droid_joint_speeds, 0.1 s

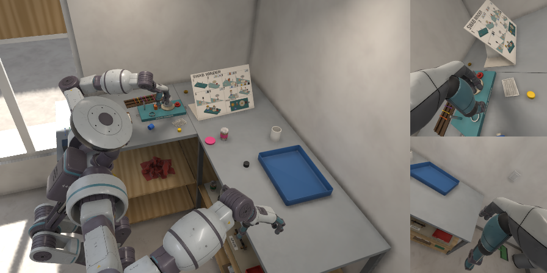R joints 36 109 19 108 98 -67 26, 661 -495 315, 0 0 -100, 100 0 0, 119, tips 21 -14 152, 30 130 154, 6 130 155. L joints 131 107 -81 130 64 -86 66, 501 605 142, 0 0 -100, -71 -70 0, 33, tips 22 -31 153, 34 -85 154, 9 -85 154. Torso joints 272. Base. Camera 239 -1111 1387, 23 72 -66, 96 -27 4

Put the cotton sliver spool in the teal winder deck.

[0.01, 0.00, 0.00, 0.01, 0.00, 0.00, 0.00, 0.00, 0.000, 0.000, 0.000, 0.000, 0.000, 0.000, 0.000, 0.000, 0.000, 0.00, 0.01, 0.00, 0.00, 0.00, 0.00, 0.00, 0.72, 0.000, 0.000, 0.000, 0.000, 0.000, 0.000, 0.000, 0.000, 0.000, 0.000, 0.000, 0.000, 0.00]
